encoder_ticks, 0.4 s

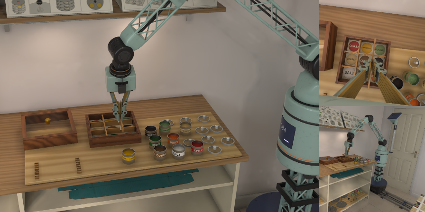R joints 4 48 88 -18 45 101, 898 -132 99, -1 -22 -98, -100 3 0, 4. Torso joints 158. Camera 1190 1565 1066, -24 -85 -47, -97 26 2
2092,2596,3047,1846,2561,3194,4,158

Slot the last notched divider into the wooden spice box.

2092,2599,3048,1845,2557,3195,0,158
